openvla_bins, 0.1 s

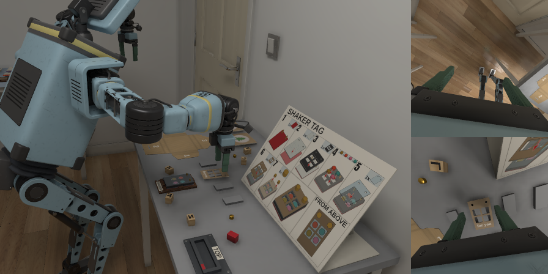R 56 90 1143, -3 90 44, 26 43 -86, 66. L -392 -411 1675, -4 90 43, 69 34 -64, 110. Base. Camera 622, 4 -90 -43

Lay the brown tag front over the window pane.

128 131 129 128 128 128 152 128 128 128 128 128 128 255 128 128 128
